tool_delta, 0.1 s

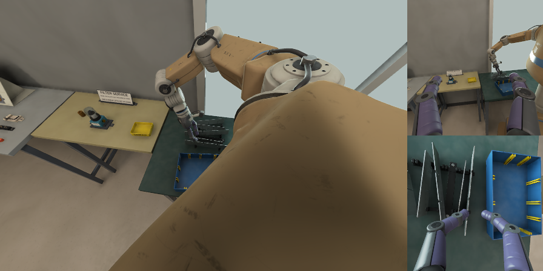R -37 586 395, 34 92 -18, -9 -16 -98, 24, tips 0 -20 146, 0 20 147. L -468 207 -198, 22 7 97, 97 3 -22, 126, tips 0 75 146, 0 -74 147. Base. Head -58 56. Camera 710, 0 83 56, 100 0 0

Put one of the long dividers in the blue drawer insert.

R528457496514511496499t500500500i500500500 L500500500500500500500 E501500
